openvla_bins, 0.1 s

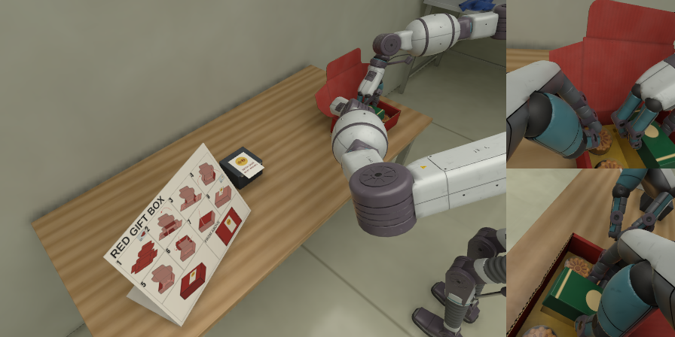R 476 -244 1337, 20 68 71, -74 57 -35, 44, tips 22 26 153, 29 91 154, 7 91 154. L 379 -205 1258, 54 19 82, 65 53 -54, 0, tips 21 -50 153, 30 -65 155, 6 -64 154. Base. Camera 1697, -4 -69 -72

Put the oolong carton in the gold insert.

128 133 132 128 128 128 63 128 128 128 128 128 128 128 128 128 128 128 128 128 128 128 0 128 128 128 128 128 128 128 128 128 128 128 128
